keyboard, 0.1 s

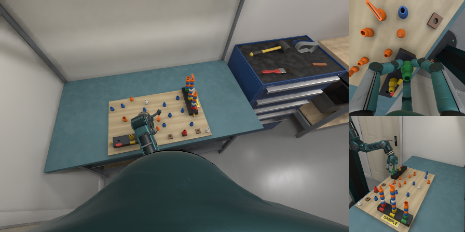R -150 774 358, 1 100 0, 15 0 -99, 21, tips 0 -18 151, 16 9 152, -17 10 152. Base. Camera 869, 0 86 51, 100 0 0

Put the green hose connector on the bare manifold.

> a4 f1 q1 x3
